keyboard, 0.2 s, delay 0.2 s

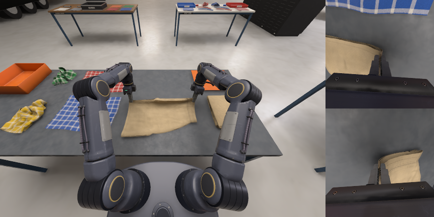R 223 584 529, -14 95 -28, 1 -28 -96, 5. L -227 583 527, 0 96 -29, 0 29 96, 4. Base. Head 0 52. Camera 1459, 0 79 61, 100 0 0

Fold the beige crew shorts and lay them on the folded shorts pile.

R> f11 w14 k1 x5 L> f11 w14 k1 z2
